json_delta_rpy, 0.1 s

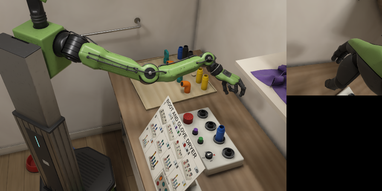R 431 -813 234, 2 -30 -95, 2 -95 30, 54, tips 15 12 124, 24 81 126, 6 82 125, -10 40 66. Base. Camera -712 -1004 1187, 63 40 -67, 52 -86 -2

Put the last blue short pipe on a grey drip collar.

{"base": {"forward": 0.0, "left": 0.0, "turn_left": 3.1}}
